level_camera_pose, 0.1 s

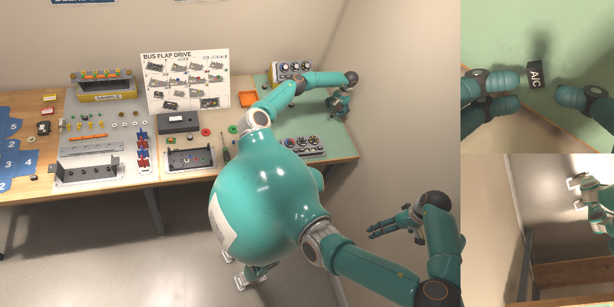R 633 972 351, 0 100 0, -100 0 -9, 126, tips 0 -75 146, 12 74 147, -12 74 147. L 646 1178 1074, 4 100 2, -74 2 68, 27, tips 0 23 130, 12 -22 131, -12 -21 130. Base. Camera 1217, 7 83 55, 100 -8 0
R658743338500600500400500491126t500500500i500500500m500500500 L661795518504600502426502568027t500500500i500500500m500500500 B500500500

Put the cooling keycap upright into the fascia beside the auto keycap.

L662799518504600502426502567027
